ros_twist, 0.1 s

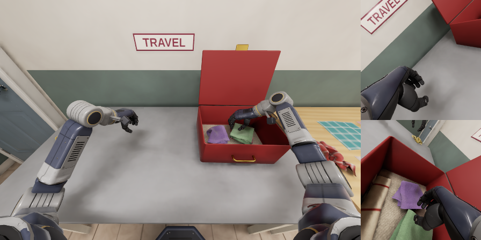R 595 -316 915, 5 3 -100, 38 92 4, 24, tips 15 27 124, 21 66 125, 4 66 125, -13 67 122, -28 69 109. L 529 233 986, 13 -4 -99, -96 25 -13, 30, tips 15 -24 124, 21 -69 125, 4 -70 125, -12 -70 121, -27 -72 109. Base. Head 0 42. Camera 118 0 1405, 74 0 -67, 0 -100 0

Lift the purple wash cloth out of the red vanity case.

right_twist: {linear: {x: 0.009, y: 0.022, z: 0.119}, angular: {x: 0.08, y: 0.04, z: -0.51}}
right_gripper: {position: 0.024}
right_thumb: {thumb_x: 0.000, thumb_y: 0.000, thumb_z: 0.000}
right_index: {index_x: 0.000, index_y: 0.000, index_z: 0.000}
right_middle: {middle_x: 0.000, middle_y: 0.000, middle_z: 0.000}
right_ring: {ring_x: 0.000, ring_y: 0.000, ring_z: 0.000}
right_little: {little_x: 0.000, little_y: 0.000, little_z: 0.000}
left_twist: {linear: {x: 0.000, y: 0.000, z: 0.000}, angular: {x: 0.00, y: 0.00, z: 0.00}}
left_gripper: {position: 0.030}
left_thumb: {thumb_x: 0.000, thumb_y: 0.000, thumb_z: 0.000}
left_index: {index_x: 0.000, index_y: 0.000, index_z: 0.000}
left_middle: {middle_x: 0.000, middle_y: 0.000, middle_z: 0.000}
left_ring: {ring_x: 0.000, ring_y: 0.000, ring_z: 0.000}
left_little: {little_x: 0.000, little_y: 0.000, little_z: 0.000}
cmd_vel: {linear: {x: 0.000, y: 0.000}, angular: {z: 0.00}}
head: {pan: 0.00, tilt: 0.00}
